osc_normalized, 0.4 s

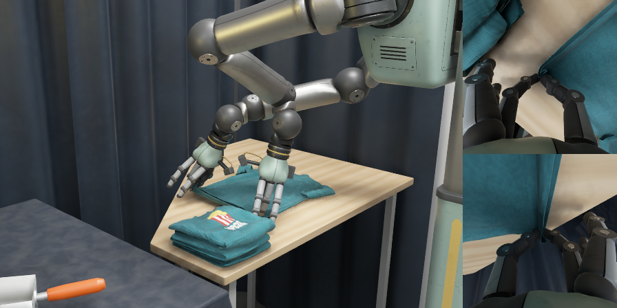R 628 136 784, 42 16 -89, -4 99 16, 0, tips 0 -7 145, 23 77 145, 0 8 148, -23 78 145. L 371 147 783, 14 22 -97, 65 -76 -8, 0, tips 0 10 145, 23 -78 146, 0 -7 149, -23 -77 145. Base. Camera -479 1261 1353, 62 -73 -29, -76 -65 1

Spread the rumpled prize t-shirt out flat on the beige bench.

[0.000, 0.005, -0.008, -0.010, 0.009, 0.004, 0.99, 0.000, 0.000, 0.000, 0.000, 0.000, 0.000, 0.000, 0.000, 0.000, 0.000, 0.000, 0.000, -0.004, 0.005, -0.005, 0.004, 0.000, 0.007, 1.00, 0.000, 0.000, 0.000, 0.000, 0.000, 0.000, 0.000, 0.000, 0.000, 0.000, 0.000, 0.000, 0.000, 0.000, 0.000]
